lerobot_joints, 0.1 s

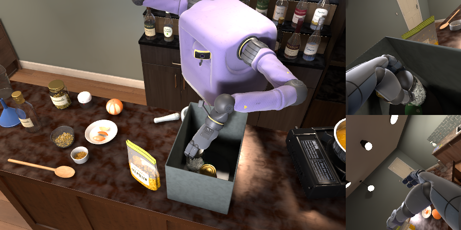R joints 101 38 -30 130 57 -84 147, 369 -113 510, 37 93 10, 93 -36 -5, 83, tips 17 -11 104, 26 92 107, 7 92 107. L joints 124 79 -111 93 78 -64 47, 517 518 131, 9 -17 -98, -89 -46 0, 50, tips 16 -8 106, 26 -73 107, 7 -73 107. Torso joints 421. Camera 891 1082 988, -32 -63 -71, -88 48 -3
{"right_j1.pos": 101.0, "right_j2.pos": 38.0, "right_j3.pos": -30.3, "right_j4.pos": 129.9, "right_j5.pos": 57.3, "right_j6.pos": -84.4, "right_j7.pos": 147.5, "right_grip.pos": 100, "right_thumb_x.pos": 16.7, "right_thumb_y.pos": -10.8, "right_thumb_z.pos": 104.2, "right_index_x.pos": 26.3, "right_index_y.pos": 91.7, "right_index_z.pos": 106.6, "right_middle_x.pos": 7.2, "right_middle_y.pos": 91.7, "right_middle_z.pos": 106.6, "left_j1.pos": 123.8, "left_j2.pos": 79.1, "left_j3.pos": -111.4, "left_j4.pos": 93.3, "left_j5.pos": 78.3, "left_j6.pos": -64.0, "left_j7.pos": 47.3, "left_grip.pos": 60, "left_thumb_x.pos": 16.2, "left_thumb_y.pos": -7.9, "left_thumb_z.pos": 105.6, "left_index_x.pos": 26.3, "left_index_y.pos": -73.4, "left_index_z.pos": 106.6, "left_middle_x.pos": 7.2, "left_middle_y.pos": -73.4, "left_middle_z.pos": 106.6, "t1.pos": 420.8}

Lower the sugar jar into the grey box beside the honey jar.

{"right_j1.pos": 101.0, "right_j2.pos": 38.1, "right_j3.pos": -30.3, "right_j4.pos": 129.9, "right_j5.pos": 57.3, "right_j6.pos": -84.4, "right_j7.pos": 147.5, "right_grip.pos": 100, "right_thumb_x.pos": 16.7, "right_thumb_y.pos": -10.8, "right_thumb_z.pos": 104.2, "right_index_x.pos": 26.3, "right_index_y.pos": 91.7, "right_index_z.pos": 106.6, "right_middle_x.pos": 7.2, "right_middle_y.pos": 91.7, "right_middle_z.pos": 106.6, "left_j1.pos": 122.2, "left_j2.pos": 79.5, "left_j3.pos": -111.8, "left_j4.pos": 93.7, "left_j5.pos": 77.4, "left_j6.pos": -62.2, "left_j7.pos": 47.9, "left_grip.pos": 43, "left_thumb_x.pos": 16.2, "left_thumb_y.pos": -34.1, "left_thumb_z.pos": 100.7, "left_index_x.pos": 26.3, "left_index_y.pos": -54.7, "left_index_z.pos": 102.7, "left_middle_x.pos": 7.2, "left_middle_y.pos": -63.7, "left_middle_z.pos": 105.2, "t1.pos": 420.9}
